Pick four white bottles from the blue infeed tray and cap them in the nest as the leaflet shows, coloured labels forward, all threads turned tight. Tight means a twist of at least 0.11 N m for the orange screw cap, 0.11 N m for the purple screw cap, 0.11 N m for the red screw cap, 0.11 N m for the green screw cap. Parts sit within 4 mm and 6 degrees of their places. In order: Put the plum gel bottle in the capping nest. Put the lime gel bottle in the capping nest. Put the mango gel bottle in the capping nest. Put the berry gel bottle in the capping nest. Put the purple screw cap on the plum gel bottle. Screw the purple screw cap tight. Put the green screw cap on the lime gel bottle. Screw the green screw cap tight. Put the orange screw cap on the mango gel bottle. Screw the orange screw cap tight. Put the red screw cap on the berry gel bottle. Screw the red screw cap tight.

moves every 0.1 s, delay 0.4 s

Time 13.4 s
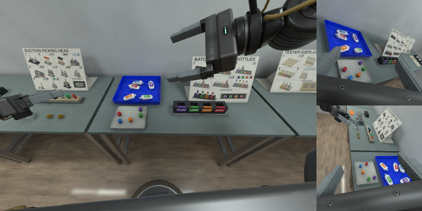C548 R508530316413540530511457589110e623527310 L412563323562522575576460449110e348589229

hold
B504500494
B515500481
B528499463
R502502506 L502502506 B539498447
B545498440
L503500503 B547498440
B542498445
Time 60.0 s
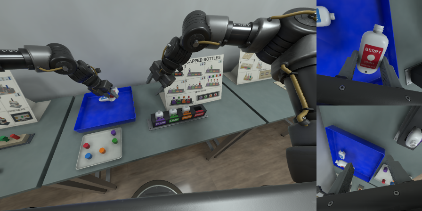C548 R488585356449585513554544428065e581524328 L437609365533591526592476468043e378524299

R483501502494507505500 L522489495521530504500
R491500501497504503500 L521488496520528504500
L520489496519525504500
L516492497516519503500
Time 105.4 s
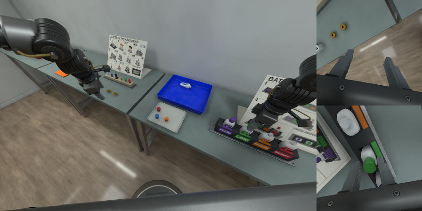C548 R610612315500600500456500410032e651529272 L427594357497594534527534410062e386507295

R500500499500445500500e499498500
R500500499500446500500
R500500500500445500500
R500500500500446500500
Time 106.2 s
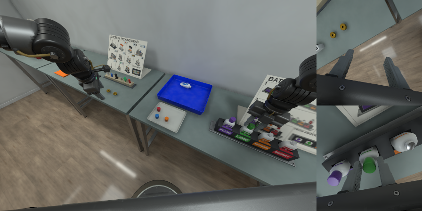C548 R611612315500600500591500458032e651529272 L427594357497594534527534410062e386507295

R500500500500446500500e500498500
R500500500500449500500
R500499500500459500500
R500500500500470500468
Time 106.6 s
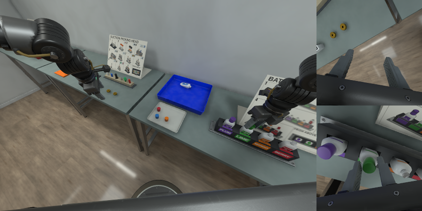C548 R610612315500600500597500525032e651529272 L427594357497594534527534410062e386507295

R500500500500485500500
hold
hold
R500500500500500500500
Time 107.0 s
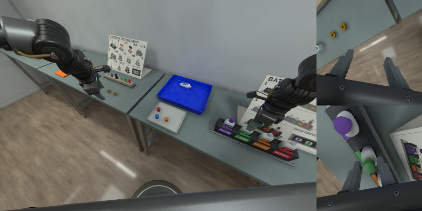C548 R611612315500600500565500576032e651529272 L427595357497594534527534410062e386507295

hold
R500500500500504500500
R500500500500516500500
R500500500500529500500e500498499
R500500499500542500500
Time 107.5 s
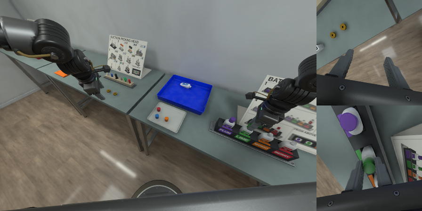C548 R611612315500600500561500579023e651529273 L427595357497594534527534410062e386507295

R500500499500544500500
R500500500500534500500
R500500500500523500500e499496500
R500500499500519500500
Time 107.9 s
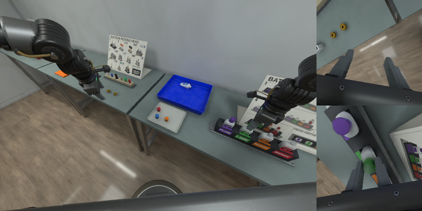C548 R610612315500600500582500557023e651529272 L427595357497594534527534410062e386507295

R500500499500518500500
R500500500500517500500
R500500500500523500500
R500500500500537500500
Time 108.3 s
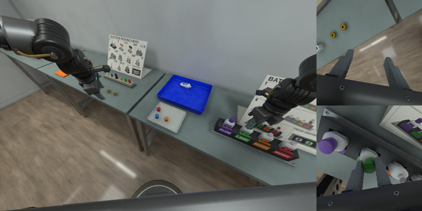C548 R611612315500600500599500515023e651529272 L427595357497594534527534410062e386507295

R500500499500548500500
R500500499500552500500e498498501
R499500499499554500500
R499500500499553500500
